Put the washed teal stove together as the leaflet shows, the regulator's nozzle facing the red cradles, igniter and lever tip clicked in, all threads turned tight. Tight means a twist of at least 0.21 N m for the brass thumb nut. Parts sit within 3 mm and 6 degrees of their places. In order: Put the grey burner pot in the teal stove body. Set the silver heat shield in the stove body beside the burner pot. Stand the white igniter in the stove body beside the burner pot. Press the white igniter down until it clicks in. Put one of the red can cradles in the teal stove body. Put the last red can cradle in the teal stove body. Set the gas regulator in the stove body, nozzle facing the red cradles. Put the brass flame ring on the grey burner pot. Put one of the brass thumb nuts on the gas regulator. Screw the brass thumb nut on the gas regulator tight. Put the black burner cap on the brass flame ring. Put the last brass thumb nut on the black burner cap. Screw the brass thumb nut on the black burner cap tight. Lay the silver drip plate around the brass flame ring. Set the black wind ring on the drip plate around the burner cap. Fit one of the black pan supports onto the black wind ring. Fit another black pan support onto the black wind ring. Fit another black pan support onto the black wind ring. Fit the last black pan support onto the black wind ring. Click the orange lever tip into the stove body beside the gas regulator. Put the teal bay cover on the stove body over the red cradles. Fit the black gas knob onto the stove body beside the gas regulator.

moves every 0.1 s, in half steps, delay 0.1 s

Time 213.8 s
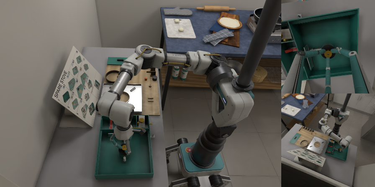C549 R493721353500600500441500419021t500483699i515508699m484509699e515649439

R501498498500574500500
R501498498500618500500
R503498499500646500500e503486499
R503498499500656500500i485495495m512491495
R503498499500658500500
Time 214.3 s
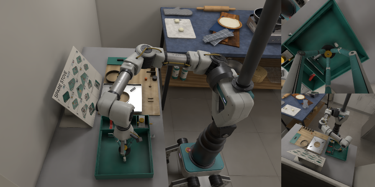C549 R493721353500600500405500468021t500483699i515507699m485509699e515648439

R503498499500658500500
R503498499500660500500
R503498499500660500500
R503498499500660500500e504484500
R503498499500660500500i484496495m511491496
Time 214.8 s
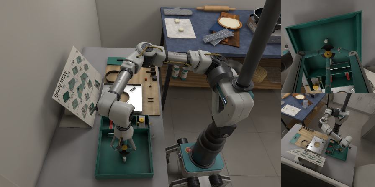C549 R493721353500600500437500578021t500483699i515507699m485509699e516644439

R504498500500660500500
R504498500500660500500
R504498500500658500500
R504498500500658500500e506478496
R505498498500658500500
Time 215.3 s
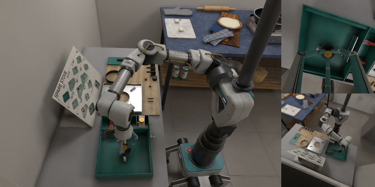C549 R492721353500600500531500595021t500483699i515508699m484508699e517641439

R505498498500660500500
R505498498500660500500
R504498497500660500500
R504498497500660500500i486496495
R504498497500660500500
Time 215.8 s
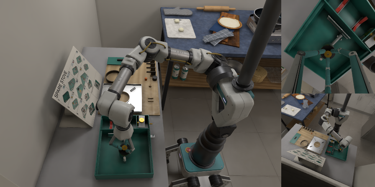C549 R493721353500600500600500505021t500483699i514508699m484508699e518636438

R504498497500660500500e511472492
R504498497500660500500
R504498497500660500500
R502498496500658500500
R502498496500658500500
